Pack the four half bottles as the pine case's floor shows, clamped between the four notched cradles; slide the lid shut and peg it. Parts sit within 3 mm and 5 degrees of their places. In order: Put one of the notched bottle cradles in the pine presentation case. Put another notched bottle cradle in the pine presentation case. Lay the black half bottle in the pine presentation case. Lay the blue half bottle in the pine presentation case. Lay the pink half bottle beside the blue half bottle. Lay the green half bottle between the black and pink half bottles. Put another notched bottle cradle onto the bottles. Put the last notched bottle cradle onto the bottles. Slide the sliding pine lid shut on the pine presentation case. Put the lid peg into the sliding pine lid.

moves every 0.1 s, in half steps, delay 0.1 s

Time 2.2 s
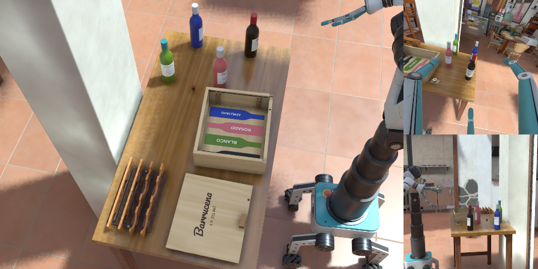C558 R611821585413544520533525591175t500404700i583548700m417548700e733823513

R497498499
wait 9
B501503501
B505509505
B510518510
R492496490 B515528515
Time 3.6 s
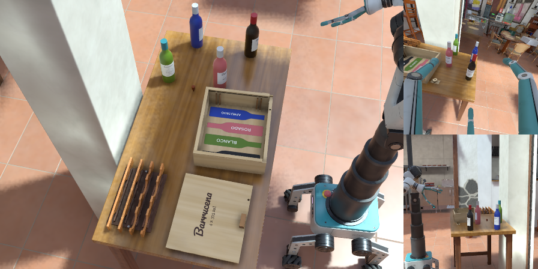C558 R608821584412544518532526591175t500404700i583548700m417548700e730823511

B519537519
B523544523
B526549527
B529553529
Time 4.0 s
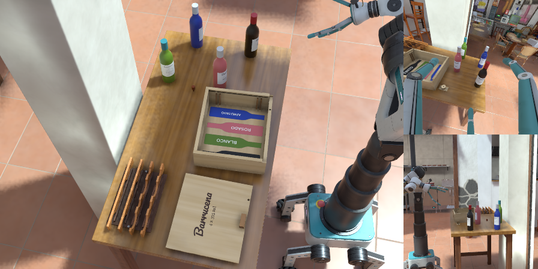C558 R590821563411544513526525593175t500404700i583548700m417548700e714823497

B530556531
B531558532
B531558532
B530557531
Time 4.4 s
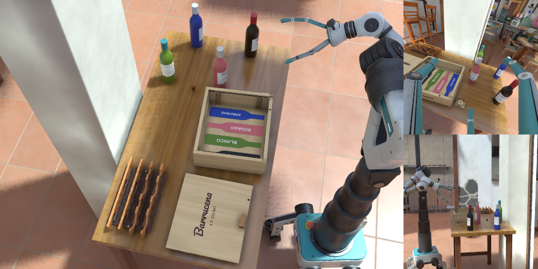C558 R564820533411544505517525595175t500404700i583548700m417548700e694823480

B528555530
B527551528
B524546525
B521539521
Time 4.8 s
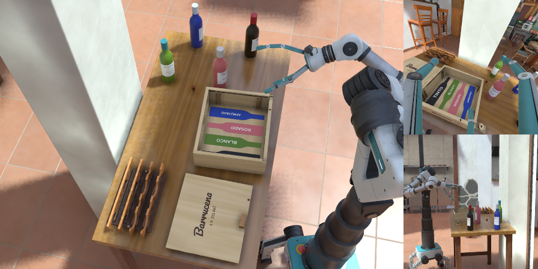C558 R543820502410544497509525596175t500404700i583548700m417548700e678823462

B517531517
B512522512
B507513507
B503505503
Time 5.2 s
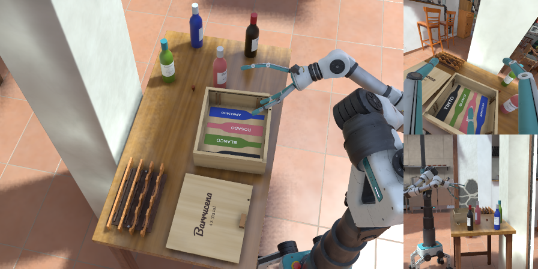C558 R532820485411545493504525597175t500404700i583548700m417548700e670823454

hold
hold
hold
hold
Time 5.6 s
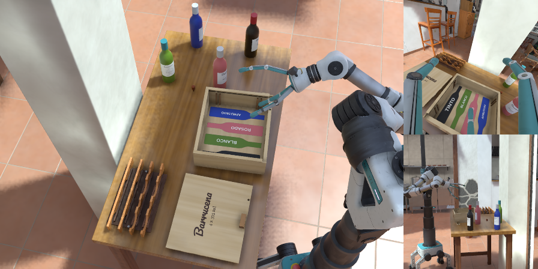C558 R532821486411544492504525597175t500404700i583548700m417548700e670823454

hold
R492520490508498491500e479522507 B500500500
R484548491512494481500t500503500i498499500m502499500e460538520
R465580491521492469500t500508500i493496500m507496500e451532555
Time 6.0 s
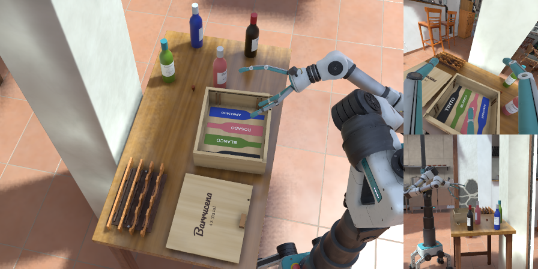C558 R532823485412547492504523597175t500404700i583548700m417548700e668826454

R447600488526490459500t500512500i490494500m510494500e445510597
R426602483526490453500t500511500i490494500m510494500e420496644
R407594477521492450500t500511500i491495500m509495500e382492674
R388576471515498452500t500511500i490495500m510495500e336494687
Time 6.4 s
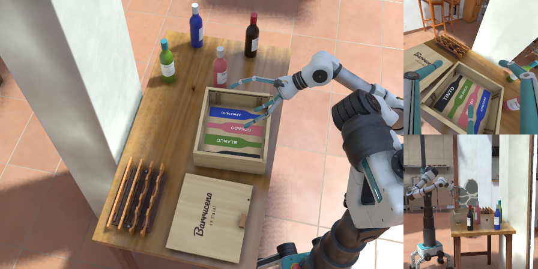C558 R524839483424565495502510599152t500418700i571541700m429541700e656827473

R372556466510504454500t500511500i491495500m509495500e294492683
R362536461503510459500t500511500i491494500m509494500e266484661
R358520456498516465500t500511500i491494500m509494500e254472629
R361510453493522468500t500511500i490494500m510494500e262462594
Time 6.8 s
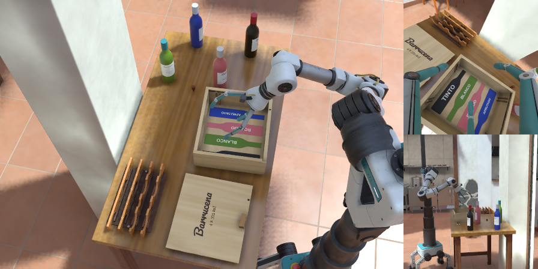C558 R505851477442582498505506600124t500433700i560534700m440534700e621826500

R369502450491526474500t500511500i490495500m510495500e280458563
R382498452488530479500t500511500i490495500m510495500e308462532
R395496453488530483500t500511500i490494500m510494500e338474507
R408496453487530487500t500512500i490494500m510494500e362490486
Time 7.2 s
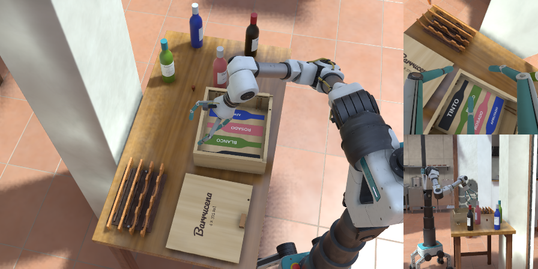C558 R484853470455590501521509597095t500447700i547527700m453527700e587820507

R416498453488530489500t500512500i490494500m510494500e380504469
R417500450486536490500t500512500i490494500m510494500e384516453
R415504443486542490500t500512500i489494500m511494500e383510447
R409510432483550489500t500512500i489494500m511494500e377496445
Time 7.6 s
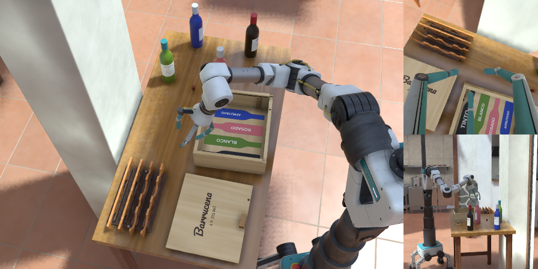C558 R470853463463593503540513591065t500463700i534520700m466520700e566821501

R406514422481558488500t500513500i489494500m511494500e373480444
R408522415480566486500t500512500i489494500m511494500e375474439
R413528412480572486500t500506500i495497500m509495500e382470433
R425536410482576485500t500504500i495497500m505497500e392470431
